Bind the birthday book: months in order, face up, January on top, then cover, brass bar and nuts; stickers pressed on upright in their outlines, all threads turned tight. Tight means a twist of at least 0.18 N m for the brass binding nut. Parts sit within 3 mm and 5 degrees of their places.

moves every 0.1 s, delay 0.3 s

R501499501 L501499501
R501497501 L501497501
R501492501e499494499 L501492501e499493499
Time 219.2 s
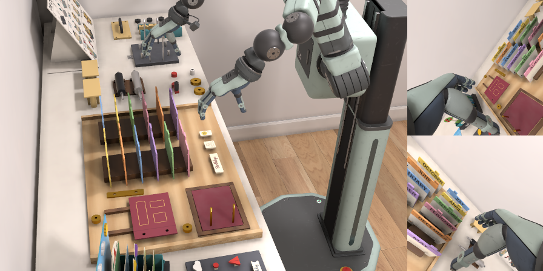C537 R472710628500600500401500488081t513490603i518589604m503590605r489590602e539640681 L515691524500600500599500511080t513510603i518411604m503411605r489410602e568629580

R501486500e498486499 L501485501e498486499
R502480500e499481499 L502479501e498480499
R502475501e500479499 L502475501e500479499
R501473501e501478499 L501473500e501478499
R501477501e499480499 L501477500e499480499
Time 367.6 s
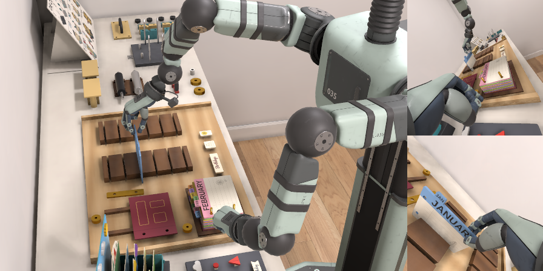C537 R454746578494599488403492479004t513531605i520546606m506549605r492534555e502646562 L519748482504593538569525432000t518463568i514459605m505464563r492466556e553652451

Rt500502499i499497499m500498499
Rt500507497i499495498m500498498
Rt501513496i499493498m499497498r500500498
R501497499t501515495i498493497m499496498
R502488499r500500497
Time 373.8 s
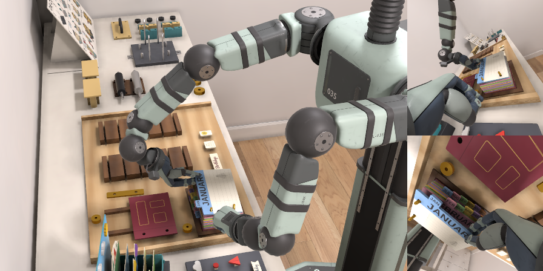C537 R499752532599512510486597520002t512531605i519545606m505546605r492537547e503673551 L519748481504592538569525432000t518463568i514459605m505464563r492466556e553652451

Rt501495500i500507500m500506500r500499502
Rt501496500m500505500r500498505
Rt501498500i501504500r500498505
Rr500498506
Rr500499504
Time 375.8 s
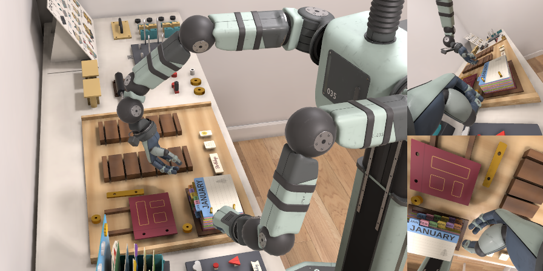C537 R484748541585539465469591527022t512522604i520557605m505557605r492534556e500656560 L519748482504593538569525432000t518463568i514459605m505464563r492466556e553652451

R490502501499518502500 L467500511494501509500
R490503500499518502500e499504509 L461500513493501511500
R491504500499518502500 L458500515493502512500
R492505500499517503500 L457500514492502513500e496512509
R492505498499518503500 L456500514492502513500e497514508
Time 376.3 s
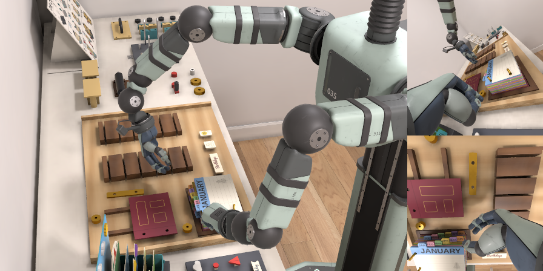C537 R476749540565540435477591534022t512522604i520557605m505557605r492534556e500655567 L505748486493595530564527428000t518463568i514459605m505464563r492466556e551653456

R492506498500518503500 L458501513492501512500e497519504
R492507498500518503500e500501503 L461506513493501512500e498526505
R492508498499518503500e500503505 L465512511494501511500e499536506
R491508498499517503500e500503505 L478519508496501507500e502538503
R493507498500515502500 L492521503498500503500
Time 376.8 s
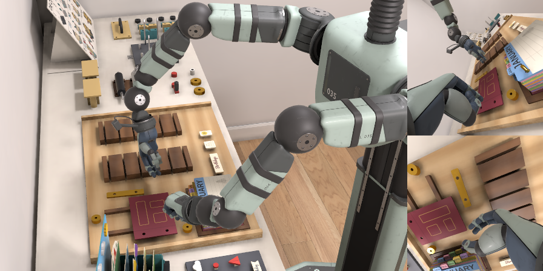C537 R470753539540542419484591539022t512522604i520557605m505557605r492534556e499654570 L483749492475595518556529422000t518463568i514459605m505464563r492466556e549661461

R497503498500509501500 L500513499
R501500499500504501500 L502504499
hold
hold
R501499500
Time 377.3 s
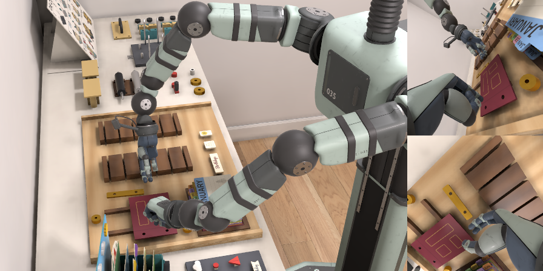C537 R465756538517542411491591541022t512522604i520557605m505557605r492534556e499654572 L473758494467594513553529420000t518463568i514459605m505464563r492466556e550674462

hold
L502503500
L503511500
L503515500
L503513500
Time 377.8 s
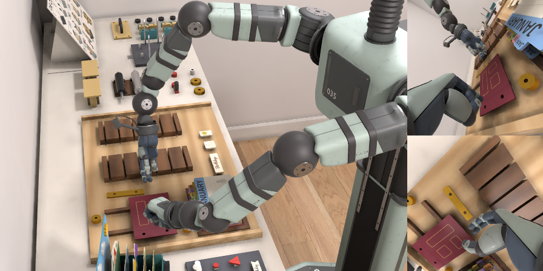C537 R465756538517542411491591541022t512522604i520557605m505557605r492534556e499654572 L473758495467594513553529420000t518463568i514459605m505464563r492466556e550675462

L502509500
L502506500
L502504500
L502504500
L502503500
